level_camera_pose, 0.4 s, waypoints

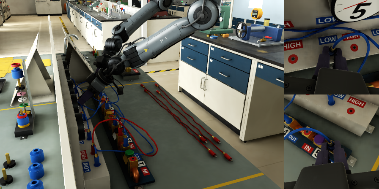R -221 420 1179, -36 71 -61, -86 0 51, 13. L -242 419 948, -71 71 1, 2 0 100, 13. Base. Camera 493, 0 39 92, 100 0 0
R445605545464571439414500551013 L440605487429571501502500600013 B500500500

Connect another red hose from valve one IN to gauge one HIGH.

R445605545464570439414500551032 L439604487429570501502500600032
